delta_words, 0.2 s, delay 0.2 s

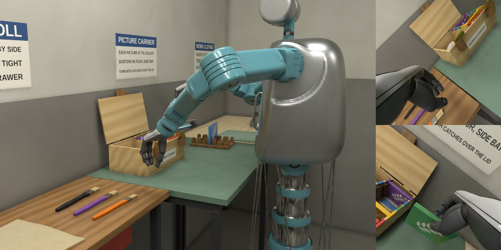R -31 239 1792, -9 99 -12, -92 -3 39, 8, tips 15 35 124, 21 57 125, 4 58 125. L -115 355 1201, -5 100 4, 79 7 -60, 16, tips 15 -31 124, 21 -63 125, 4 -63 126. Base. Camera 465, 0 18 98, 100 -1 0

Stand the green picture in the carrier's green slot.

R left 66 down 3 near 107 cw 1 close 8t501508498i499494498m500497499 L right 0 tipaway 0 open 1t500500500i500500500m500500500
